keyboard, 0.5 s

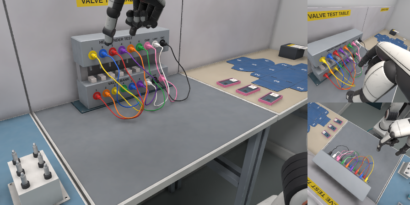R -84 135 680, -30 93 23, 51 -5 86, 56, tips 22 13 177, 21 120 178, 9 62 105, -14 57 94, -30 56 85. Base. Camera 1312, 1 45 89, 100 -1 0

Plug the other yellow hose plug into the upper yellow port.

> d11 r9 s15 k2 q3
